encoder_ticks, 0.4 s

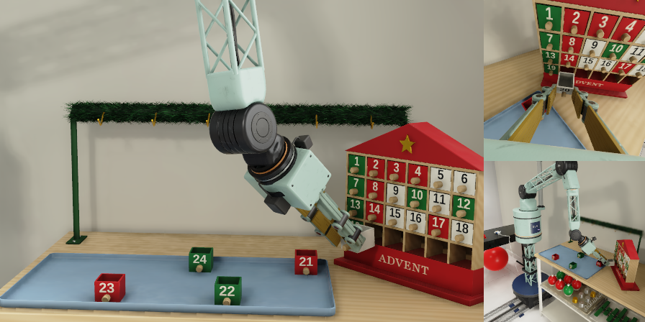R joints 9 66 105 122 44 10, 936 54 89, 55 50 -66, 67 -74 -1, 43. Torso joints 341. Base. Camera 796 -1362 448, -4 99 -15, 100 4 1
2153,2800,3246,3433,2543,2164,43,341,0,0,2048

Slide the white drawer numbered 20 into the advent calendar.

2147,2803,3241,3449,2545,2158,33,341,0,0,2048
